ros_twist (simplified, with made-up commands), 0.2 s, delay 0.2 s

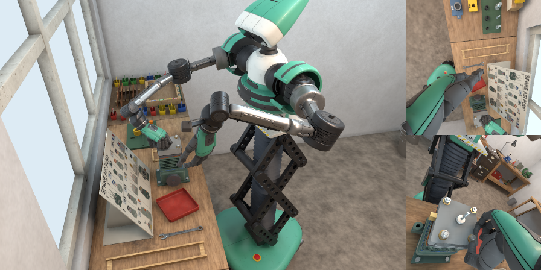R 488 -58 190, -1 1 -100, -80 61 1, 9, tips 17 30 106, 18 65 108, 6 44 73, -10 40 64, -22 40 57. L 502 302 450, 32 -85 -42, 8 -41 91, 10, tips 69 -88 87, 29 -109 120, 5 -116 127, -18 -110 121, -41 -93 104. Base. Camera 769 1110 1057, -32 -77 -56, -91 40 -4

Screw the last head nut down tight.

right_twist: {linear: {x: 0.000, y: 0.000, z: 0.000}, angular: {x: 0.00, y: 0.00, z: 0.00}}
right_gripper: {position: 0.009}
right_thumb: {thumb_x: 0.000, thumb_y: 0.000, thumb_z: 0.000}
right_index: {index_x: 0.000, index_y: 0.000, index_z: 0.000}
right_middle: {middle_x: 0.000, middle_y: 0.000, middle_z: 0.000}
right_ring: {ring_x: 0.000, ring_y: 0.000, ring_z: 0.006}
right_little: {little_x: 0.000, little_y: 0.000, little_z: 0.000}
left_twist: {linear: {x: 0.000, y: 0.000, z: 0.000}, angular: {x: 0.00, y: 0.00, z: 0.00}}
left_gripper: {position: 0.010}
left_thumb: {thumb_x: 0.000, thumb_y: 0.000, thumb_z: 0.000}
left_index: {index_x: 0.000, index_y: 0.000, index_z: 0.000}
left_middle: {middle_x: 0.000, middle_y: 0.000, middle_z: 0.000}
left_ring: {ring_x: 0.000, ring_y: 0.000, ring_z: 0.000}
left_little: {little_x: 0.000, little_y: 0.000, little_z: 0.000}
cmd_vel: {linear: {x: 0.000, y: 0.000}, angular: {z: 0.00}}
